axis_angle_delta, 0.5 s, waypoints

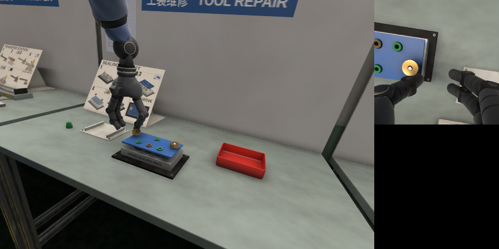R 557 -511 85, 0 -1 -100, 8 100 -1, 46, tips 0 -36 177, 15 32 178, -15 32 178. Base. Camera 10 -823 351, 92 15 -37, 21 -97 11

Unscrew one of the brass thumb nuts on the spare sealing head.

position: -4.5 -1.2 0.0; rotation: 0.81 -0.54 -0.24 0.4; gripper: 4.1; thumb: 0.0 0.4 0.0; index: 0.0 0.0 0.0; middle: 0.0 0.0 0.0
base: 0.0 0.0 0.0
